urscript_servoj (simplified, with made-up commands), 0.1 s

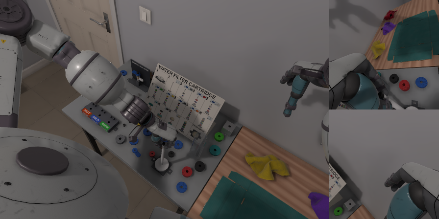R joints 84 66 -22 112 73 -104 30, 616 -438 566, 0 0 -100, 100 0 0, 119, tips 21 -14 152, 30 130 154, 6 130 155. L joints 139 26 -131 131 61 -22 48, 468 -74 243, 0 1 -100, -28 96 1, 1, tips 22 -42 153, 25 -72 155, 9 -54 85. Torso joints 503. Base. Camera 69 -169 1063, 57 15 -81, 31 -95 4
right: servoj([1.4746, 1.1603, -0.3888, 1.9591, 1.2730, -1.8194, 0.5239])
right: rq_move(0)
right: set_thumb([0.021, -0.014, 0.152])
right: set_index([0.030, 0.130, 0.154])
right: set_middle([0.006, 0.130, 0.155])
left: servoj([2.4341, 0.4528, -2.2905, 2.2925, 1.0645, -0.3808, 0.8367])
left: rq_move(253)
left: set_thumb([0.022, -0.042, 0.153])
left: set_index([0.025, -0.072, 0.155])
left: set_middle([0.009, -0.054, 0.085])
set_torso([0.503])
set_base([0.000, 0.000, 0.0000])

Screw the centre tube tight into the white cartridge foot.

right: servoj([1.4848, 1.1582, -0.3875, 1.9579, 1.2738, -1.8254, 0.5235])
left: servoj([2.4318, 0.4641, -2.2704, 2.3060, 1.0295, -0.4234, 0.9049])
left: set_thumb([0.022, -0.043, 0.152])
left: set_index([0.025, -0.073, 0.155])
left: set_middle([0.009, -0.054, 0.086])
set_torso([0.501])
set_base([0.000, 0.000, 0.0001])
